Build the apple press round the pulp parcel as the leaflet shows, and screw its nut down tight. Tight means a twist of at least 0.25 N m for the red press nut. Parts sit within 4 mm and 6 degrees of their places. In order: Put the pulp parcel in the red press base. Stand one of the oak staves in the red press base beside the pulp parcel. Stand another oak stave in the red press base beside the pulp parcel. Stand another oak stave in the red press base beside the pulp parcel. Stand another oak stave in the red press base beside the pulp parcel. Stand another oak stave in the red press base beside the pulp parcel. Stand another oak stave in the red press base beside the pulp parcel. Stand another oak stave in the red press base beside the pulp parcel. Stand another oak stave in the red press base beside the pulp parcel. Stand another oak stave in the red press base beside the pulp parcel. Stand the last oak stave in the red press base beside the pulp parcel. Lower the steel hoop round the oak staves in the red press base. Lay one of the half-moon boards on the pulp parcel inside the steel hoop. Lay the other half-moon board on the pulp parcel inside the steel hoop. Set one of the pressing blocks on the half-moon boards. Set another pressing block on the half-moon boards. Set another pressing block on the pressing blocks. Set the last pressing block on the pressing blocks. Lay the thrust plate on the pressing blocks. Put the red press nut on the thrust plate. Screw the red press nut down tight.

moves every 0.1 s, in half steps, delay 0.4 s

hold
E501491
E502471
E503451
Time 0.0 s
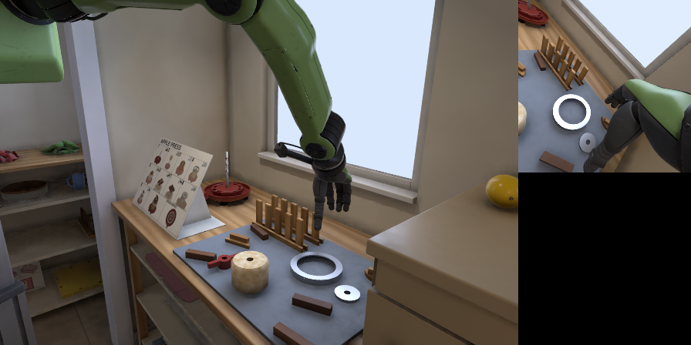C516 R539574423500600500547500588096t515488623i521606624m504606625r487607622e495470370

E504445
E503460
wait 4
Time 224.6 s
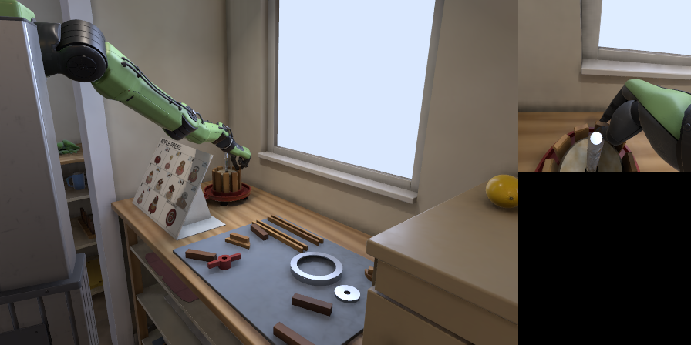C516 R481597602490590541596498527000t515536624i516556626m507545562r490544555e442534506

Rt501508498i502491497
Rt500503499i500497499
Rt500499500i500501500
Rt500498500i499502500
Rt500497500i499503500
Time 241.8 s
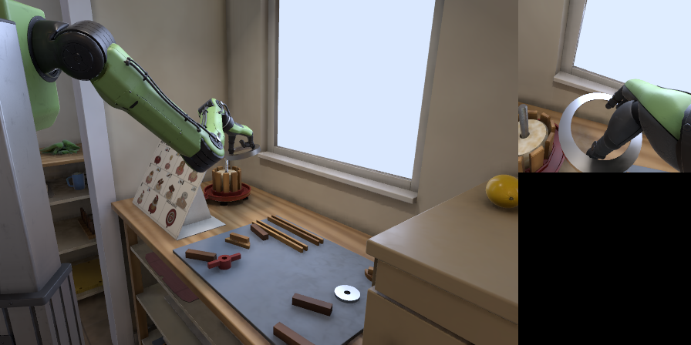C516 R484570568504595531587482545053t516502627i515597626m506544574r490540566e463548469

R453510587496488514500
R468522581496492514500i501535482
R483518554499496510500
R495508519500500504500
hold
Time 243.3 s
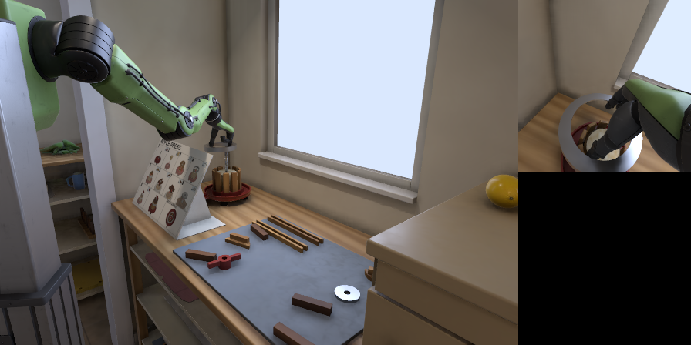C516 R461573601481595524578500562054t516501626i515596627m506544574r490540566e440535500

hold
Rt501459482
hold
Rt501459481i502535482
hold
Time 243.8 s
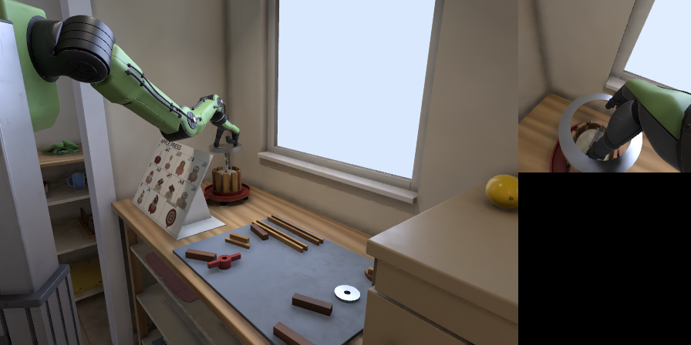C516 R468573597482595524580500559053t516502626i515596627m506544574r490540566e443535498

hold
hold
hold
Rt501461482
Rt501462483
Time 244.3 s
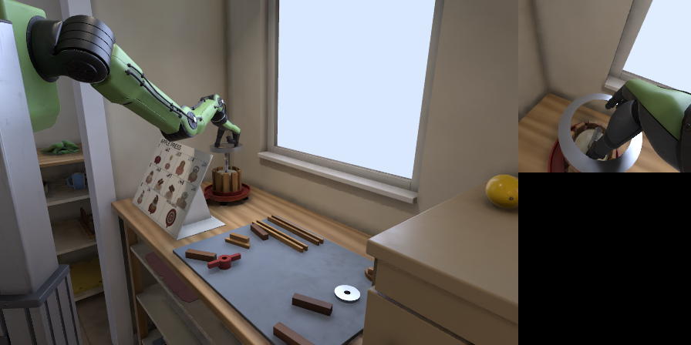C516 R468573597482595524581500559055t516500626i515595627m506544574r490540566e443535498

hold
R500516500t501462484i501535482
R498546501500498500500t500461484
R497566502501498502500t500461483
R498564501501498502500i500535482
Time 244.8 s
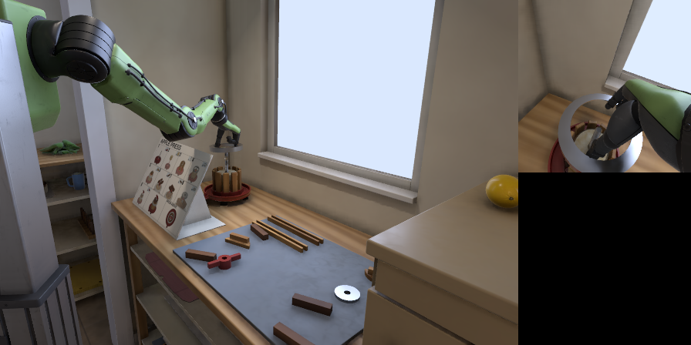C516 R468573597482595524580500559054t516501626i516596627m506544574r490540566e443535498

R500552500
R499540498503498501500t501461483
R499526498i501536482
R499514498t501460482
R500502500500500500500
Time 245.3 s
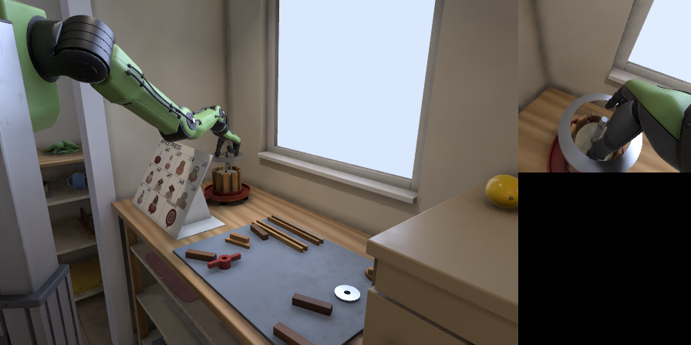C516 R468584598480595524580501560054t516501626i515596627m506544574r490540566e442535498

R500498500t501461482
hold
hold
R502504499
R503512501
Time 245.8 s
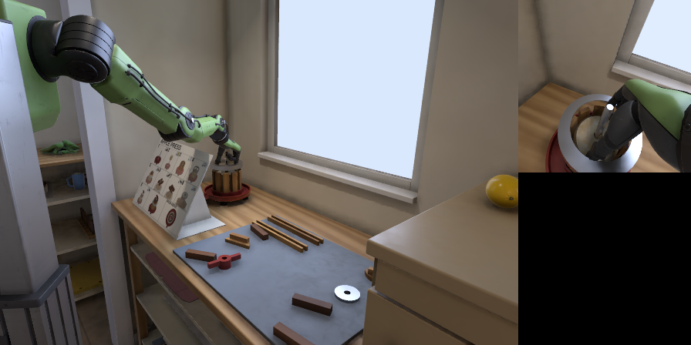C516 R467591598480595525579501561055t516499626i515593627m506544574r490540566e441535498

R503516501t501462482
R501516502t501462483
R500516500500500500500
R498514501501500502500
R499510498t501462482i502538481
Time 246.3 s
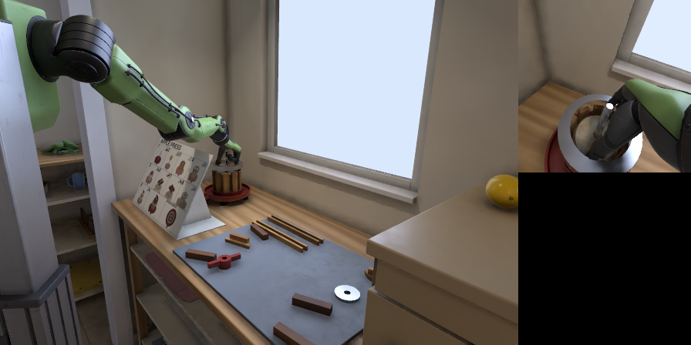C516 R468592598480595525579501561055t516499626i515594627m506544574r490540566e441534499

R499502498500500500500t501461482
hold
R500498500t500479493i500518494
Rt499499498i499498498
R501498502t499502498i499495498
